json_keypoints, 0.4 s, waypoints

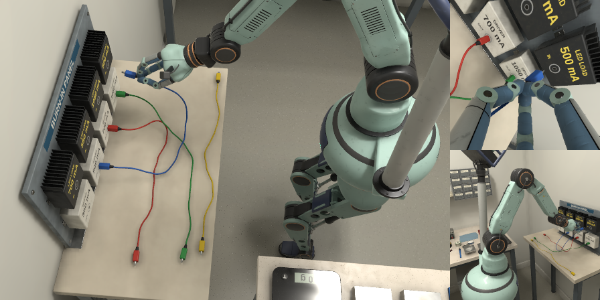R 590 106 204, 83 18 -53, 44 -79 42, 0, tips 0 -8 148, 2 1 144, -7 4 148. Base. Camera 235 813 1147, 9 -50 -86, -97 -23 4
{"arm": {"points": [490.1, 84.6, 267.8, 585.2, 113.8, 199.9, 594.0, 97.9, 208.4], "thumb": [0.0, -7.7, 147.6], "index": [1.9, 1.5, 144.1], "middle": [-6.9, 3.9, 147.9]}, "base": [0.0, 0.0, 0.000]}

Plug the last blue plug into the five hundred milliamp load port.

{"arm": {"points": [510.0, 64.1, 273.3, 602.1, 98.1, 200.9, 619.3, 63.0, 219.3], "thumb": [0.0, 15.3, 132.6], "index": [-18.1, -10.5, 128.1], "middle": [20.1, -12.1, 125.9]}, "base": [-0.1, -0.4, 0.000]}
